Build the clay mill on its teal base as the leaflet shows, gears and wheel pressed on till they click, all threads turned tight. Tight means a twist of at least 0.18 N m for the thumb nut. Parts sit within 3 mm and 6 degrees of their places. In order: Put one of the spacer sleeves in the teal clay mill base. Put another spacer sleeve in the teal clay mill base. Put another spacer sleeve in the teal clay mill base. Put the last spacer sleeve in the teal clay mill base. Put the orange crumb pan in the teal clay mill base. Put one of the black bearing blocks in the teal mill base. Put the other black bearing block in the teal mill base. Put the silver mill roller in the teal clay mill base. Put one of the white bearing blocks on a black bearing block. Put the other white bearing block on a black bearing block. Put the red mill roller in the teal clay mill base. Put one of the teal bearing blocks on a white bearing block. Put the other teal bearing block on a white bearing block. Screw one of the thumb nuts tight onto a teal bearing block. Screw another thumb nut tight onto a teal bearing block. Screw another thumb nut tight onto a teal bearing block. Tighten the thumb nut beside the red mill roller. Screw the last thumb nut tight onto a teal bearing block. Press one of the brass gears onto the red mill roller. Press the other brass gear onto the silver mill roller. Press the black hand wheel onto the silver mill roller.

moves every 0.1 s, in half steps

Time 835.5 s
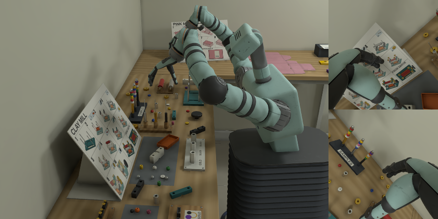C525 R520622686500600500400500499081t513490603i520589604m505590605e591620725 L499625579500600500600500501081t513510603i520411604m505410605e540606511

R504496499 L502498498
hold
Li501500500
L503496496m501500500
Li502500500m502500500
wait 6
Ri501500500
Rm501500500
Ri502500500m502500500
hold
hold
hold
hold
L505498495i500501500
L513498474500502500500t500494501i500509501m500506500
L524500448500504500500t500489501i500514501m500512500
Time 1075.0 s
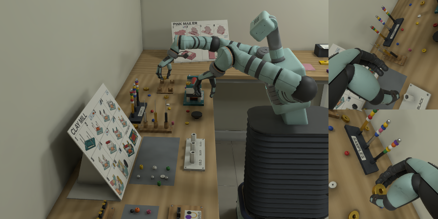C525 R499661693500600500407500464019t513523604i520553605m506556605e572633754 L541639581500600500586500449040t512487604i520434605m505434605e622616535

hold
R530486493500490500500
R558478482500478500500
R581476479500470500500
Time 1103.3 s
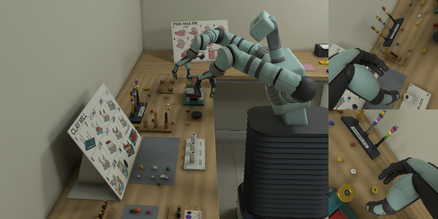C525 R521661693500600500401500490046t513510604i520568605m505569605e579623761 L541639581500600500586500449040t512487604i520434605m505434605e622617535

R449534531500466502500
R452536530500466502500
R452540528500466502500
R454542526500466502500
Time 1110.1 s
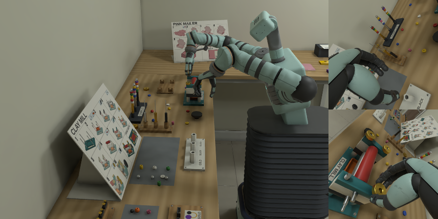C525 R534664716500600499464499407021t513523604i520555605m505557605e595640782 L541639581500600500586500449040t512487604i520434605m505434605e622617535

R504498499t500499500i500502500m499501500
Rt500499500i500503500m500502500
R509496498t500499500i500503500m500503500
R522496492t500494500i500506500m500506500
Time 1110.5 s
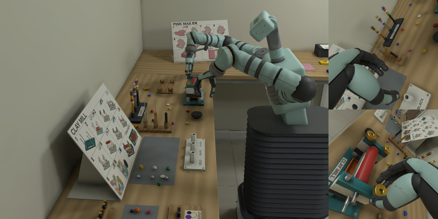C525 R535664715500600500464500407025t513521604i520558605m504559605e595640782 L541639581500600500586500449040t512487604i520434605m505434605e622617535

R536498491m501505500
R533498508m501503500
R515496529
R468498541i500501500
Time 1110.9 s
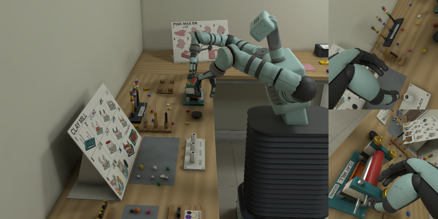C525 R540664717500600500464500407035t513515604i520563605m505564605e600639785 L541639581500600500586500449040t512487604i520434605m505434605e622617535

R427498533
R426500494m498491499
R460502454i498493499
R525498444i499497500m500499500
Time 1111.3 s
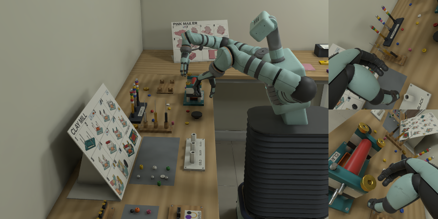C525 R527665715501600500465500406036t513515604i520564605m505563605e590641778 L540639581500600500586500449040t512487604i520434605m505434605e622617535

R577494459i500499500
R578494508
R546494549t509509500
R479498559t503504500
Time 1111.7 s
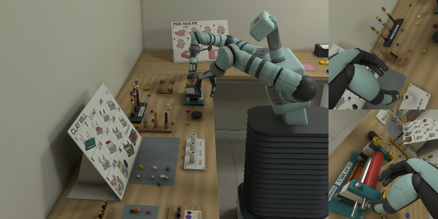C525 R540664716499600500464500407037t512514604i520563605m506563605e599639785 L542638581500600500586500449040t512487604i520434605m505434605e623616535

R427500541t500501500
R424502494m498493499
R458504453m499493499
R527498444m499498500
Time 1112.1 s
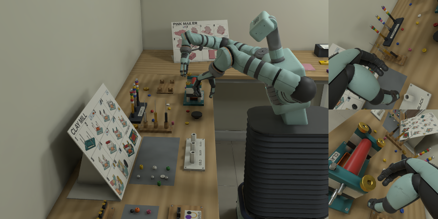C525 R527665715501600500465500406036t513515604i520564605m506564605e590641778 L540639581500600500586500449040t512487604i520434605m505434605e622617535

R578492462e527484519
R578492508m500501500
R546494549t510509501
R479500559t503504500
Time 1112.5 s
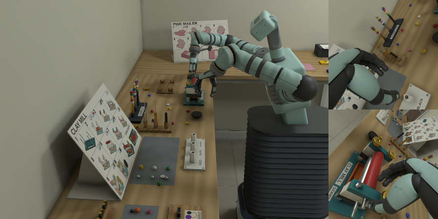C525 R540664716499600500464500407037t512514604i520563605m505564605e599639785 L542638581500600500586500449040t512487604i520434605m505434605e623616535

R426502539t501501500
R423502496m498493499
R459502456m499494499
R527496444m500498500
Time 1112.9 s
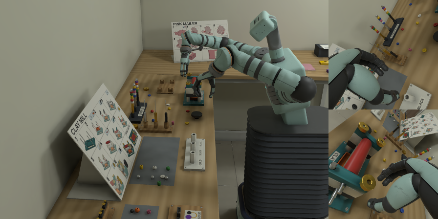C525 R527665715501600500465500406036t513515604i520564605m506564605e590641779 L540639581500600500586500449040t512487604i520434605m505434605e622616535

R579492460
R578494508
R546494549t509509500
R479498557t503503500
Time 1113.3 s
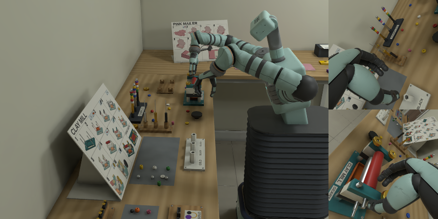C525 R540664716499600500464500407037t512514604i520563605m506563605e599639785 L542638581500600500586500449040t512487604i520434605m505434605e623616535

R426502539t500501500
R423502496
R459502456m498494499
R527496444m499499500
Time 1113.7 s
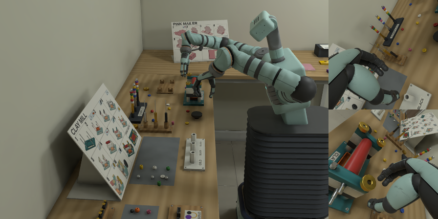C525 R527665715501600500465500406036t513515604i520564605m506563605e590641778 L540639581500600500586500449040t512487604i520434605m505434605e622616535

R579494460
R578494508
R544494549t510509501
R477498559t503503500
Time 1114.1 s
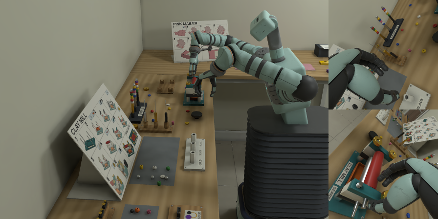C525 R540664716499600500464500407037t512514605i520563605m505563605e599639785 L542638581500600500586500449040t512487604i520434605m505434605e623616535

R427500541
R426502494
R451502456m499494499e449500460
R483498460m500498499
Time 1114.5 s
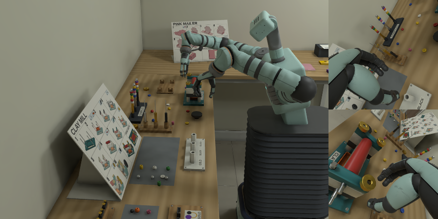C525 R526665715501600499465500406036t513515605i520564605m505564606e590641778 L540639581500600500586500449040t512487604i520434605m505434605e622617535

R501492484
Rm500501500
hold
hold
